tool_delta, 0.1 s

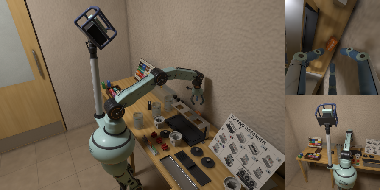R 417 956 1401, 11 99 4, 94 -12 31, 49, tips 0 -33 147, 28 16 147, -28 16 146. Base. Camera 1130, -2 53 85, 100 5 0

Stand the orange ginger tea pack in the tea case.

R493500552495500504499i500500500m501500500 B500500500
